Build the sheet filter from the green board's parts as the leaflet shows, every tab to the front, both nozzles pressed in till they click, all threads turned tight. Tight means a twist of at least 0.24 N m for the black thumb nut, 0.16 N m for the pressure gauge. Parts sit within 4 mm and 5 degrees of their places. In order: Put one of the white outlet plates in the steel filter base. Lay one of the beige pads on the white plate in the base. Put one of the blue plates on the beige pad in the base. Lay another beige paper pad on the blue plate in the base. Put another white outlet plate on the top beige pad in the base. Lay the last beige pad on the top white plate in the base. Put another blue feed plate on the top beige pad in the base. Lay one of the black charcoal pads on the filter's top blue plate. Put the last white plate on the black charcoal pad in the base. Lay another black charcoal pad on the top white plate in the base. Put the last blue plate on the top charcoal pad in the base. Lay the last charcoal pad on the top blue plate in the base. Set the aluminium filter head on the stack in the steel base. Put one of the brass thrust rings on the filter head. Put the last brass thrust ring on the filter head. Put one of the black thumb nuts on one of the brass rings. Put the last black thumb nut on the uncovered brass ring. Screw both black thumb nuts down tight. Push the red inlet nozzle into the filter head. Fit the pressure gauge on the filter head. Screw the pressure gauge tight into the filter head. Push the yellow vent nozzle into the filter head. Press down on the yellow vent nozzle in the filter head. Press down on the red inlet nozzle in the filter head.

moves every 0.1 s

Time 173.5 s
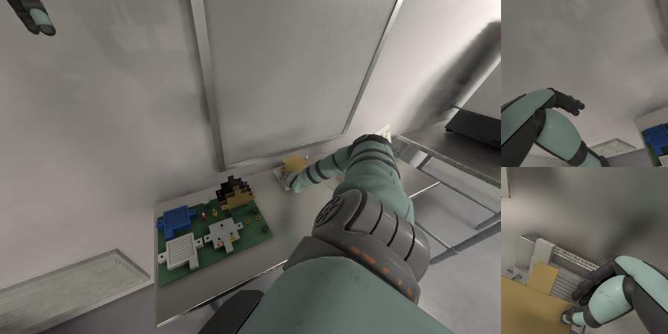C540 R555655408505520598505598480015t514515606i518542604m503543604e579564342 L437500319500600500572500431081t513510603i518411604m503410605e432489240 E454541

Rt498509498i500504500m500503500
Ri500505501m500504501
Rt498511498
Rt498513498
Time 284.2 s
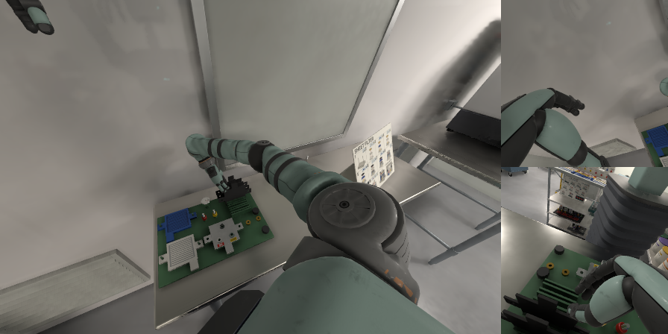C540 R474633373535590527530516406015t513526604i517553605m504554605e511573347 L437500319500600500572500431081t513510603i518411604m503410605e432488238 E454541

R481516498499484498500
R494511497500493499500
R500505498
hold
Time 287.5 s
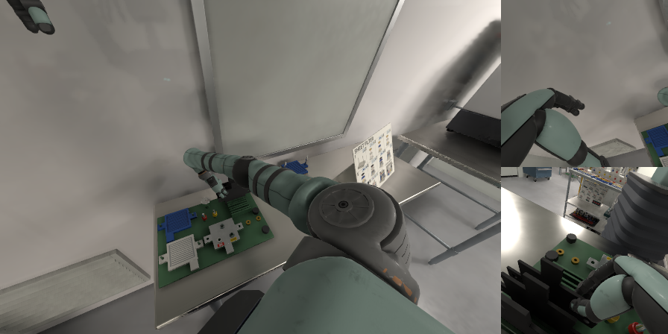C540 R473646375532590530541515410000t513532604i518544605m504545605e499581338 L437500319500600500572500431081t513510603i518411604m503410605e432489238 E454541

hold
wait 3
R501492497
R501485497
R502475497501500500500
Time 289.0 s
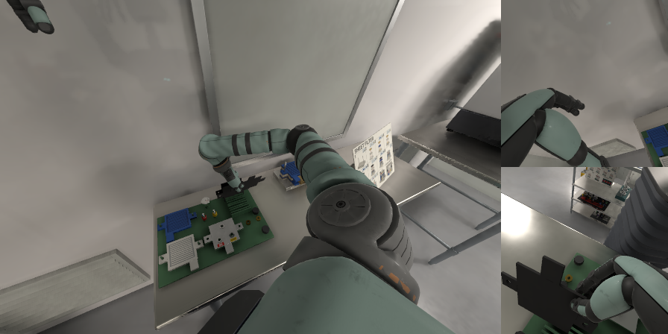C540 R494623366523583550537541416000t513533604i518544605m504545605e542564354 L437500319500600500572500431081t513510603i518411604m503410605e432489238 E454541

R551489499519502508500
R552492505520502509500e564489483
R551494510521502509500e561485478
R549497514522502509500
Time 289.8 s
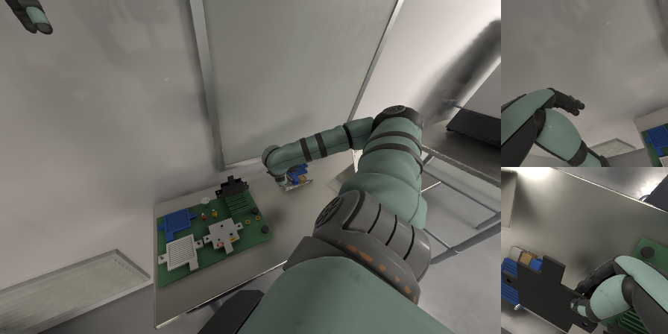C540 R534619380508542590515589457000t513533604i518544605m504545605e584543337 L436500319500600500572500431081t513510603i518411604m503410605e431489239 E454541

R534505529519501508500
R533508533519501509500
R532511536519501509500
R529515538518501508500
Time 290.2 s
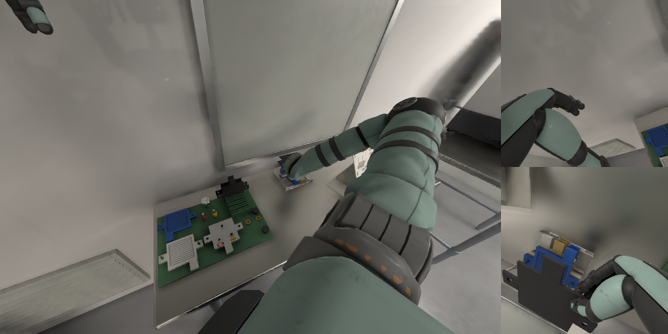C540 R548622396505516599503599484000t513533604i518544605m504545605e587540334 L437500319500600500572500431081t513510603i518411604m503410605e432489239 E454541

R525518537517501507500
R516518525512501505500
R508515511506501503500
R503507503
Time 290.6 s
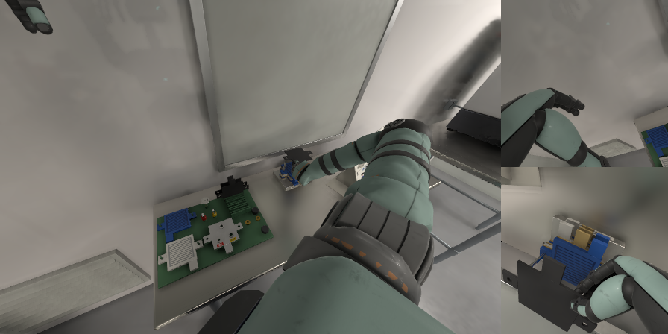C540 R555630407505499600495600501000t513533604i518544605m504545605e588551334 L436500319500600500572500431081t513510603i518411604m503410605e431489238 E454541

hold
hold
hold
hold
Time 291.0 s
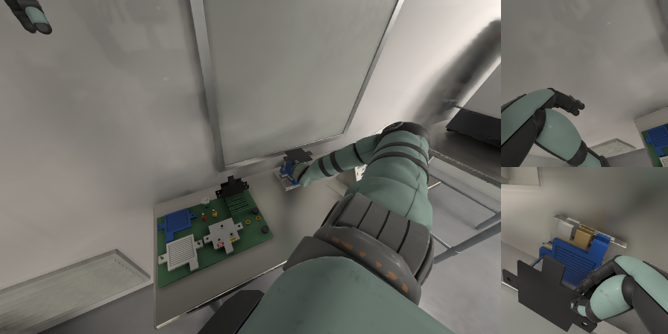C540 R556630408506499600495600501000t513533604i518544605m504545605e589552334 L436500319500600500572500431081t513510603i518411604m503410605e432489239 E454541

hold
R500499500
hold
hold
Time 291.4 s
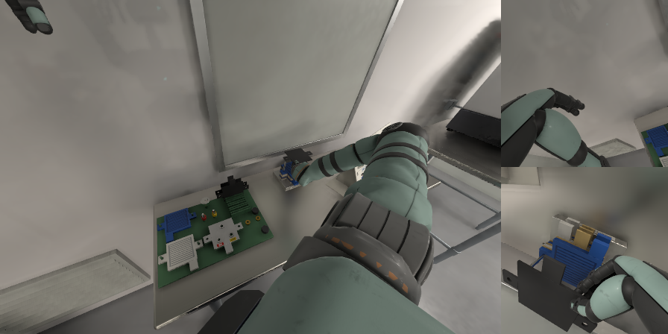C540 R555631408506499600495600501000t513533604i518544605m504545605e588553334 L436500319500600500572500431081t513510603i518411604m503410605e431489238 E454541

hold
R499500498500499500500
R498502497499498499500
R498503496498499499500
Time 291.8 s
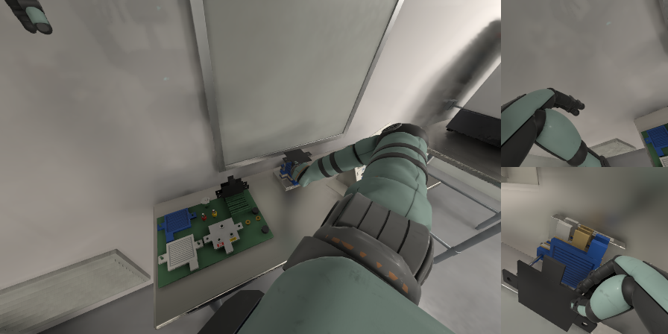C540 R555632408504500600496600500000t513533604i518544605m504545605e589553334 L436500319500600500572500431081t513510603i518411604m503410605e431489238 E454541

R498504497498499499500
R499504498
R500503498
R500504498
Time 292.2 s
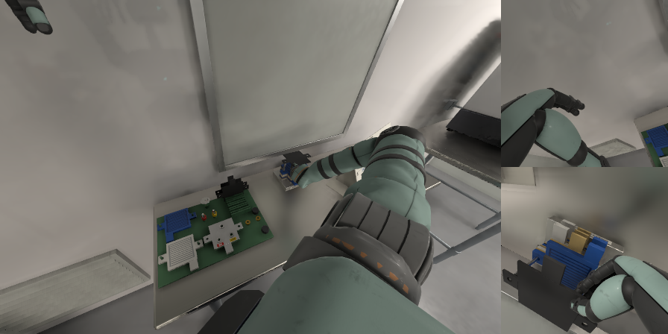C540 R554634407503502600496600499000t513533604i518544605m504545605e588555334 L436500319500600500572500431081t513510603i518411604m503410605e431489238 E454541

R500504498
R500502499
R500500499
hold
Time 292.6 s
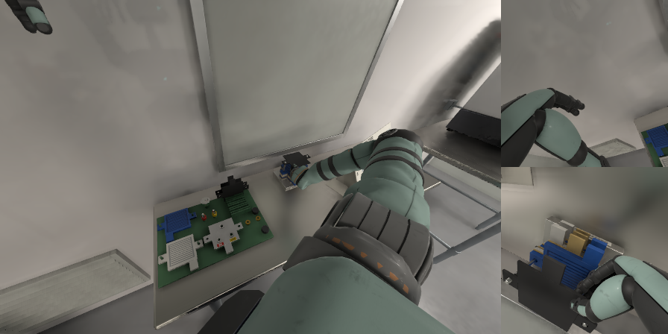C540 R554636407503502600496600499000t513533604i518544605m504545605e588557334 L436500319500600500572500431081t513510603i518411604m503410605e431489238 E454541

hold
Rt502511496i499491496
hold
R500498498
R499498497
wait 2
R500499498
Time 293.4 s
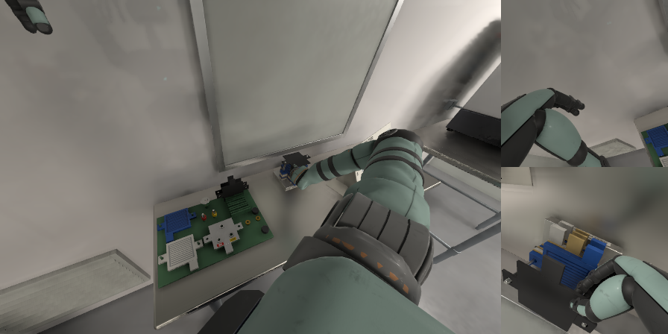C540 R554636407503502600496600499000t514533604i519544605m504545605e588557334 L436500319500600500572500431081t513510603i518411604m503410605e431489238 E454541

R500502498
R500505498
R500506499
R500507499500501501500
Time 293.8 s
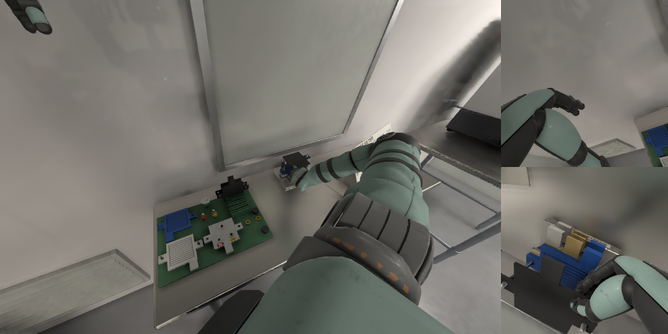C540 R554639407503501600496600499000t514533604i519544605m504545605e588560334 L436500319500600500572500431081t513510603i518411604m503410605e431489238 E454541

R500507498
R500505498
R500502498
hold
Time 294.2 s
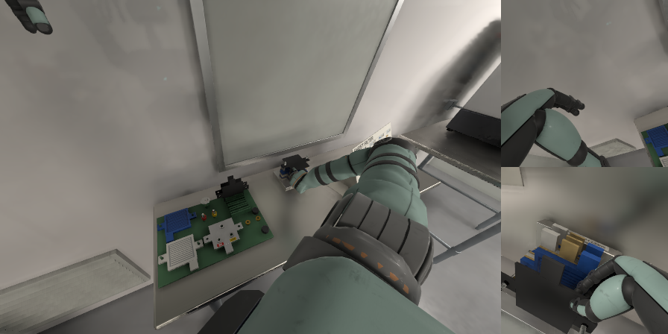C540 R554642407504502600495600499000t514533604i519544605m504545605e588562334 L436500319500600500572500431081t513510603i518411604m503410605e431489238 E454541

hold
hold
R500496498
R500494498
R500493498500499499500
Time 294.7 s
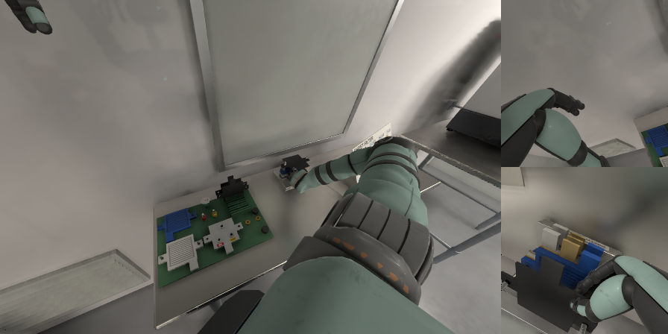C540 R554641407504502600495600498000t514533604i519544605m504545605e588562334 L436500319500600500572500431081t513510603i518411604m503410605e431489238 E454541

R500494498
hold
R499497498
hold
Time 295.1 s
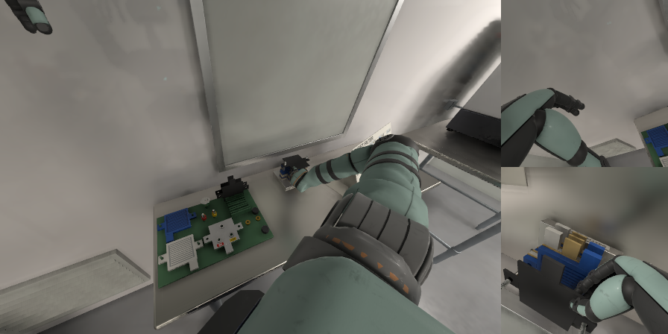C540 R554640407503502600496600498000t514532604i519544605m504545605e588560334 L436500319500600500572500431081t513510603i518411604m503410605e431489238 E454541

hold
R500500498
R499502499501501500500
R499503499
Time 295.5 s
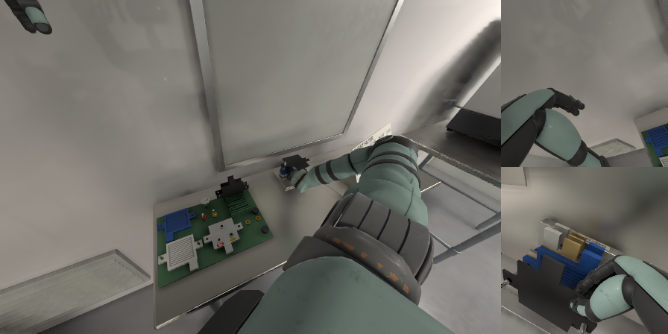C540 R554641407504501600496600499000t514532604i519544605m504545605e588562334 L436500319500600500572500431081t513510603i518411604m503410605e431489238 E454541

R499503498501501499500
R500501498
hold
hold
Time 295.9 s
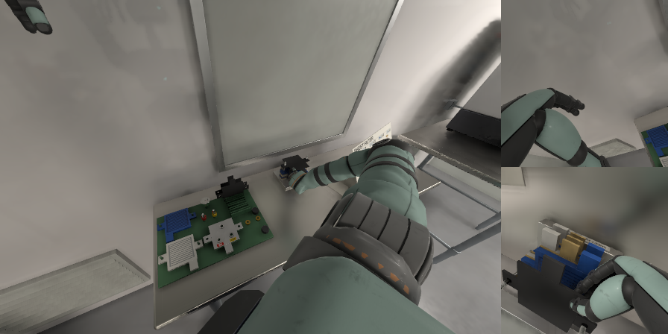C540 R554642407505501600497600500000t514532604i519544605m504545605e588564334 L436500319500600500572500431081t513510603i518411604m503410605e431489238 E454541

hold
R500496498497500499500
R500495498493500498500
R500497499489500497500
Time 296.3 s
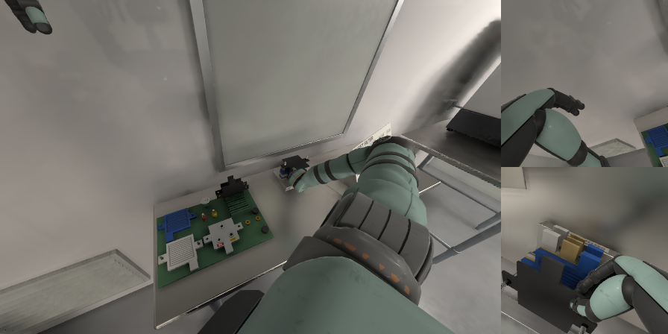C540 R554642407505506600499600494000t514532604i519544605m504545605e587561335 L436500319500600500572500431081t513510603i518411604m503410605e431489238 E454541

R500499499487500495500t500511496
R500499499489500496500
R499499499493500498500t500508497i499494497m500496498
R499498499497500499500t500503499i499498499m500499499
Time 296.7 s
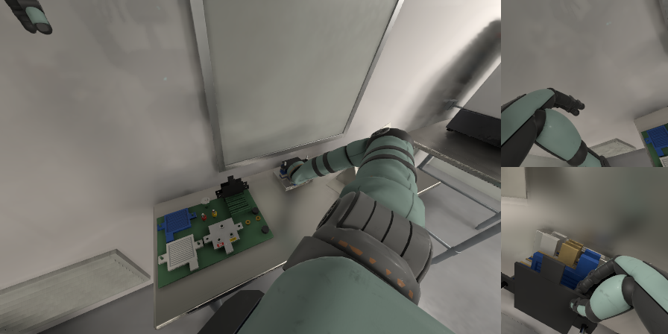C540 R554643407505521598504598479000t514532604i519544605m504545605e585557337 L436500319500600500572500431081t513510603i518411604m503410605e431489238 E454541

Rt500499500i500501500m500501500
Rt500499500i500501500m500501500
Rt500498500i501502500m500502500
Rt500498500i500502500m500502500
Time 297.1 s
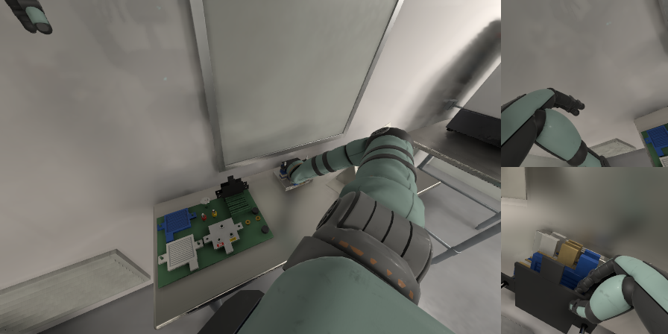C540 R554643407506521598504598478003t513530604i519546605m503546605e585557337 L436500319500600500572500431081t513510603i518411604m503410605e431489238 E454541

Rt500496500i500503500m500504500
Rt500498500m500503500
Rt501500500
hold
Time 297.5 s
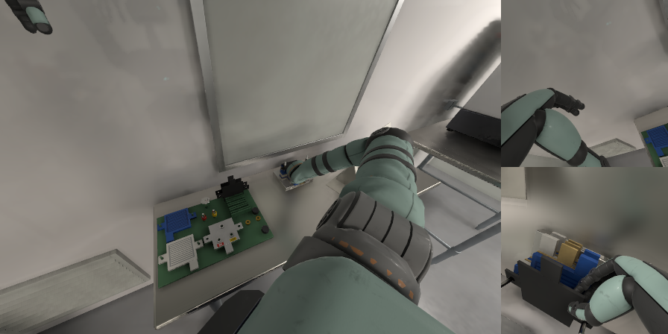C540 R554643407506521598504598478009t513528604i519549605m503550605e585557337 L436500319500600500572500431081t513510603i518411604m503410605e432489238 E454541

hold
hold
hold
R500497494
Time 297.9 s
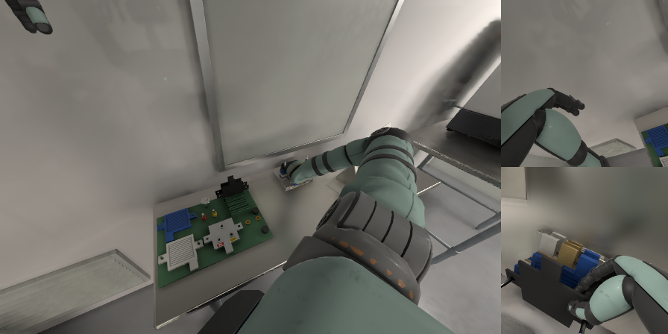C540 R554643407506521598504598478008t514529604i519549605m503550605e585557337 L436500319500600500572500431081t513510603i518411604m503410605e431489238 E454541

R499495487
R498489477500501500500
R494484469500503502500t500498500i500503500m500502500
R481480468499508507500t499492500i500509500m500509500
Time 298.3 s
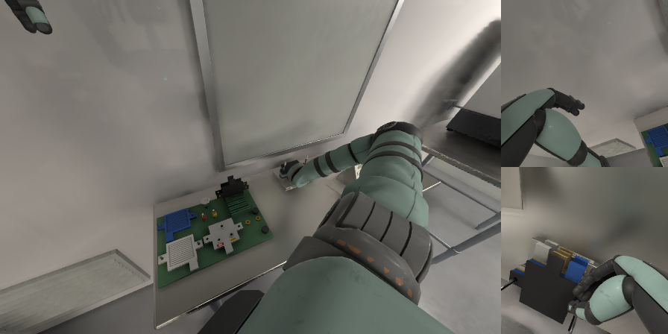C540 R553639398507522597502598478009t514529604i519550605m503550605e587552336 L436500319500600500572500431081t513510603i518411604m503410605e431489238 E454541

R469479468498514512500t499486501i500515501m500514500
R462482469498519515500t499482500i499518500m500517500
R458487470497521517500t499480500i499519500m500518500
R456490471497521518500t500480500i499519500m500519500
